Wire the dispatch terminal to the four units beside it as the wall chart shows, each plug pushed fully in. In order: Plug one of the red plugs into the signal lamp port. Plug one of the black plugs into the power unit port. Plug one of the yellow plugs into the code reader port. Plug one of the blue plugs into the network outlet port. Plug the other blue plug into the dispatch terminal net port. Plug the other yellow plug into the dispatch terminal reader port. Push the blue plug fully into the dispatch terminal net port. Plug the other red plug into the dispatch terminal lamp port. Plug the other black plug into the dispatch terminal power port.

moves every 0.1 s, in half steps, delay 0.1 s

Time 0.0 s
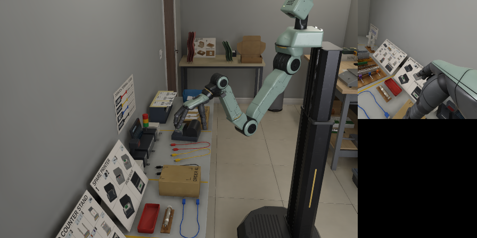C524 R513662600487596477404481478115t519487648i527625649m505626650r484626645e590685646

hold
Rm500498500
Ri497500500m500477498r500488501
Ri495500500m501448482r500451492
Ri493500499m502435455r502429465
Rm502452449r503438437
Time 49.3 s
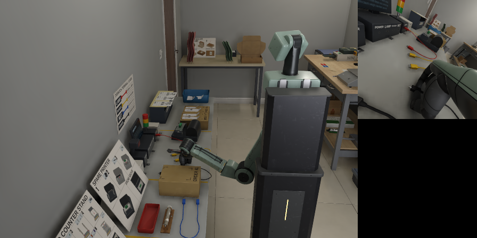C524 R501765667487599502516500599004t523538629i524569631m508554575r486551567e583732602

hold
Rt500499500
Rt500501501i500503500m500499505r500499504
Rt500502501m500498508r500499506
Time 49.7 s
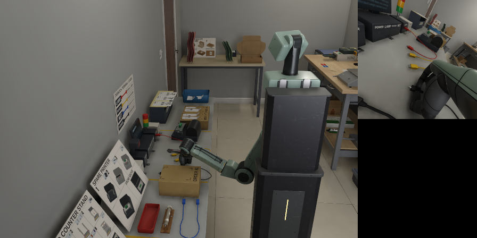C524 R501765667487599502516500599006t522537628i524571630m508553576r486551568e583732602

Rt500503500m500498509r500499506
Rm500500507r500499507
Rt500502500m500501506r500499506
Rr500499505
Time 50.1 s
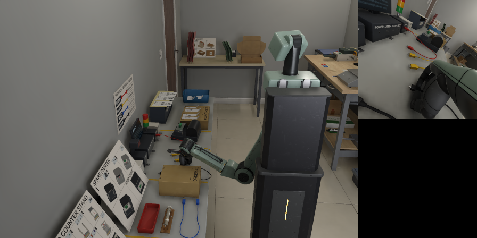C524 R501765667487599502516500599004t523540628i524573631m508552586r486549577e583732602

Rm500500503r500499503
hold
hold
R508482498t500497500i499503500
R514460497t500493500i499506500
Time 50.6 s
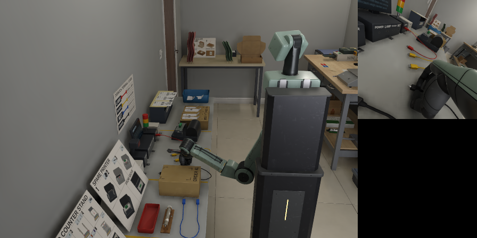C524 R501764667487599502516500599003t523540629i524573631m508552589r486548580e584732601

R514444492i499507500
R506432485500502500500t500495500
R482424476500504500500
R457420467500506500500
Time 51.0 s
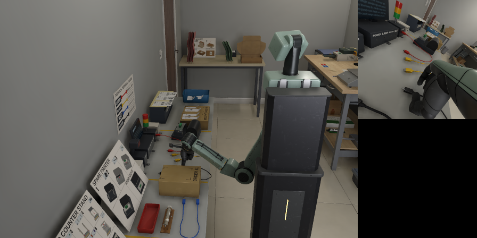C524 R503751664486599503517500599013t522533629i523580631m508552589r486548580e580731602

R435430456499506498500
R422446449499508498500
R419460448500508500500
R427468453500506500500
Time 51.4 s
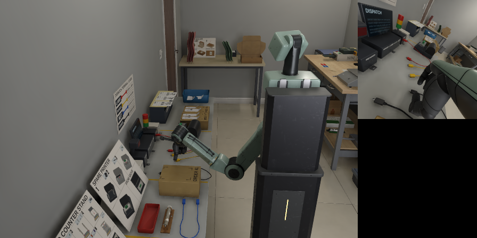C524 R488737655486599504523500597014t522533629i523580631m508552589r486548580e563722601

R445474466498504501500
R465478478498504501500
R483488489
hold
